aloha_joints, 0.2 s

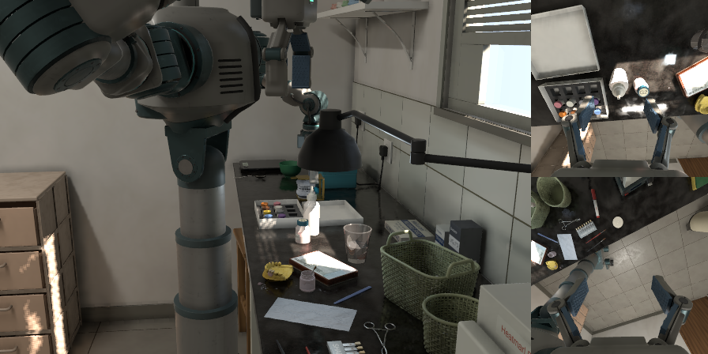R joints 106 77 -70 127 -64 115 -123, 297 -342 507, 0 0 -100, 0 -100 0, 96. L joints 88 128 -120 133 -112 66 -154, 119 501 177, 1 0 -100, 29 -96 0, 78. Torso joints 511. Base. Camera 494 -1002 573, -32 92 -25, 94 33 -1
[1.530, 2.233, -2.087, 2.326, -1.953, 1.153, -2.684, 0.81, 1.856, 1.344, -1.225, 2.214, -1.116, 2.015, -2.154, 1.00, 0.511, 0.000, 0.000, 0.000]

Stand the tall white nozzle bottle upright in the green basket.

[1.487, 2.169, -2.174, 2.284, -2.019, 1.037, -2.629, 0.81, 1.856, 1.342, -1.225, 2.213, -1.116, 2.015, -2.154, 1.00, 0.511, 0.000, 0.000, 0.000]
